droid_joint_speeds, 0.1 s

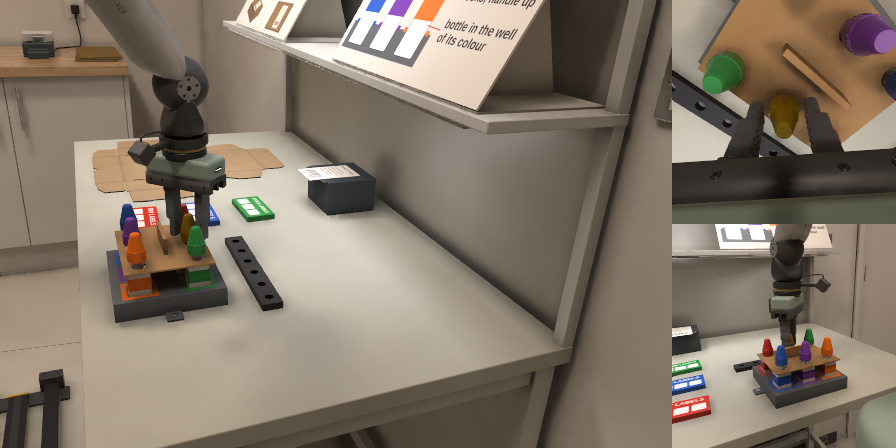R joints -40 24 -21 124 15 34 142, 419 157 91, 0 0 -100, -72 69 0, 37. Torso joints 527. Base. Camera 292 -695 465, 37 84 -39, 92 -38 5

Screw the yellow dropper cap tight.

[0.44, -0.04, 0.51, -0.01, -0.36, -0.03, -1.84, 0.67, 0.000, 0.000, 0.000, 0.00]
